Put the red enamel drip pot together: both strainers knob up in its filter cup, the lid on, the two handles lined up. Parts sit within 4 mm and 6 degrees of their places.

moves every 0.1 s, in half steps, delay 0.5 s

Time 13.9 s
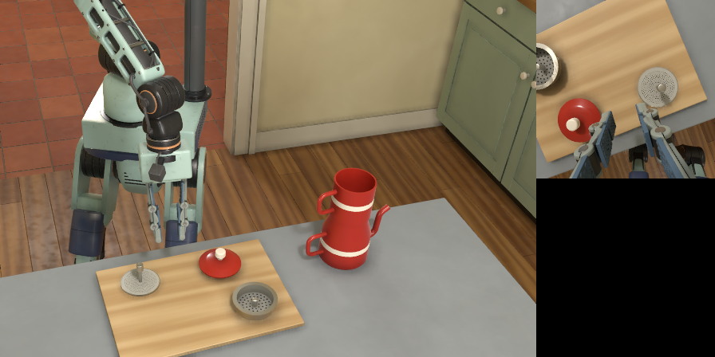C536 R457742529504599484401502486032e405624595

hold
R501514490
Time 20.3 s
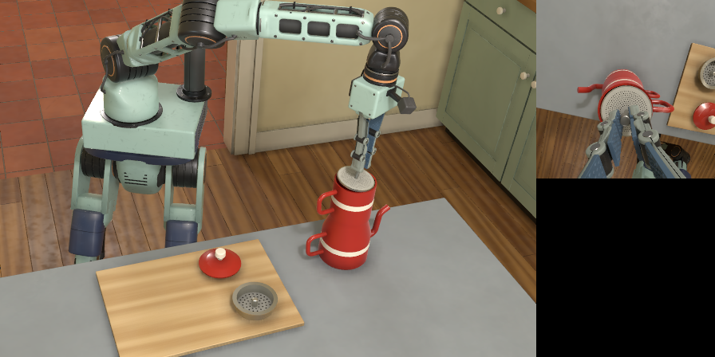C536 R558708555497600496435494424012e475649578

R499546501
R500534500
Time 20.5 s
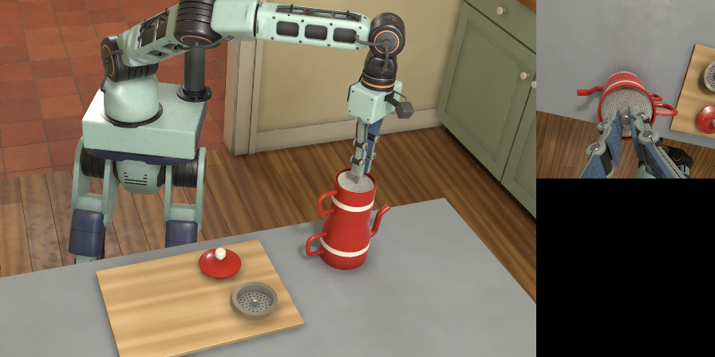C536 R557712555501600494435496424012e468646576

R500524500
R500512500
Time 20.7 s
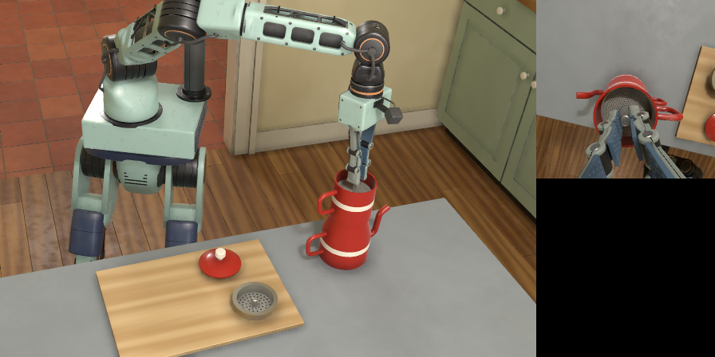C536 R556720555509599492435499424012e463644574

hold
hold
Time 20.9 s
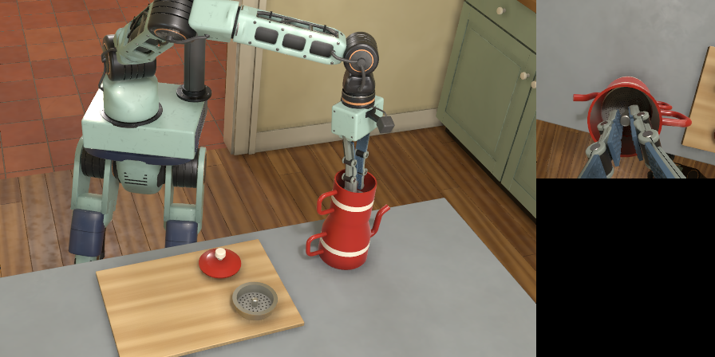C536 R556725555510599492435501424012e462645573

R499502499500500500510
R499502499500500500509
